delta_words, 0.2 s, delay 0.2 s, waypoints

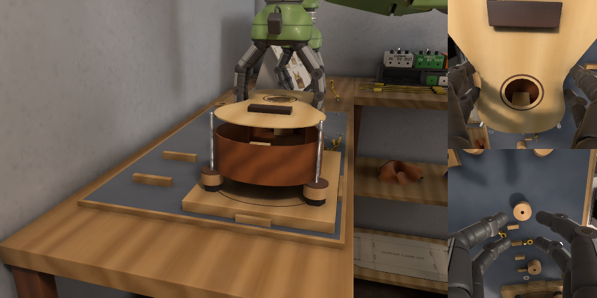R 186 190 968, 0 100 0, 91 0 -41, 32, tips 18 -24 147, 18 24 147, -18 24 146, -18 -24 147. L 89 146 634, -1 100 -2, -96 -1 30, 109, tips 18 62 147, 18 -63 147, -18 -63 147, -18 63 147. Base. Camera 293, 0 34 94, 100 0 0

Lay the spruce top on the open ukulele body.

R left 1 open 1t500501500i500500500m500501500r500499500 L down 18 near 1 tipaway 0 close 15t500490501i500514502m500516502r500485502 B500500500
